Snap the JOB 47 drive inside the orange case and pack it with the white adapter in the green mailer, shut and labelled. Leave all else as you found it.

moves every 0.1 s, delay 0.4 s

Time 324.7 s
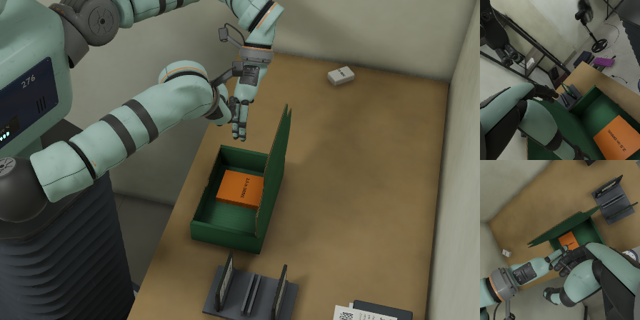C549 R489709478514525596523593472029t512518604i517561605m503560605e416685401 L498740491503600497523502597081t513514601i518407602m504406603e477715579

R498486499500500500500e499487505 L498485500e499480499
R498492499e500492504 L498492500500500500500e499485499
R499497499
L499499499
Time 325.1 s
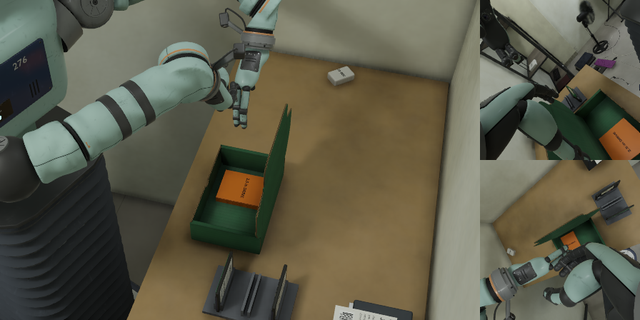C549 R490701478514525596522594473029t512518604i517561605m503560605e414677403 L499732491503600497523502597081t513514601i518407602m504406603e476704579

hold
hold
hold
R497497500500500500500 B500505498
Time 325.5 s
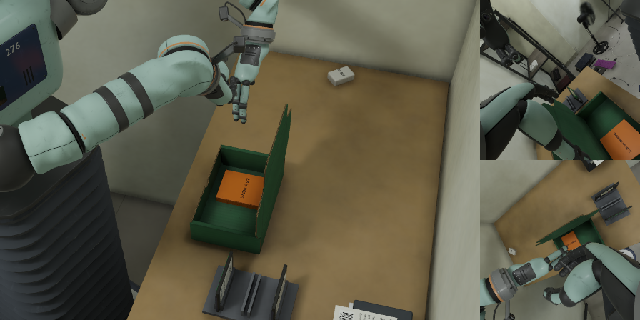C549 R490700477514525596522594473029t512518604i517561605m503560605e414675404 L498730491502600497523502597081t513514601i518407602m504406603e476700579

R497498500 B498517494
B497531488
B496543484
B496550482
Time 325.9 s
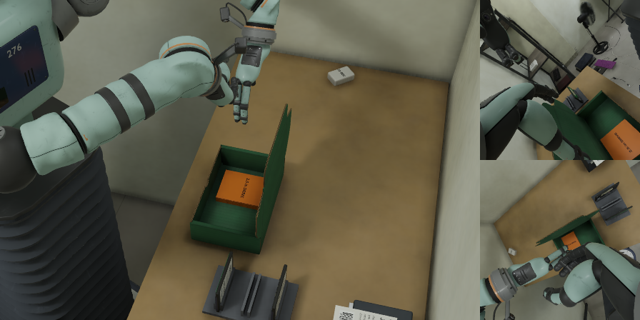C549 R490700477515525596522594473029t512518604i517561605m503560605e414675404 L499730491503600497524502597081t513514601i518407602m504406603e476700579

B496552481
B496549482
B497540484
B498528489
